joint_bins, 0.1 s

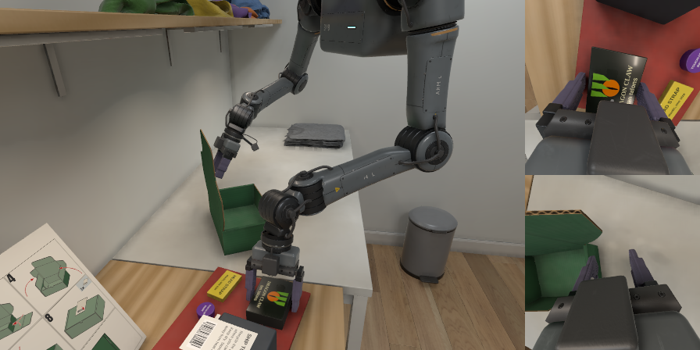R joints -4 36 -33 109 -18 -56 62, 424 -191 120, 50 10 -86, 6 -99 -8, 58. L joints -10 7 -4 90 22 -71 39, 393 334 30, 15 21 -97, 81 -58 0, 94. Torso joints 694. Base. Camera 553 844 582, -25 -87 -42, -96 28 -3

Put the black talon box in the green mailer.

128 128 128 128 128 128 128 158 128 128 128 128 128 128 128 246 128 128 128 128
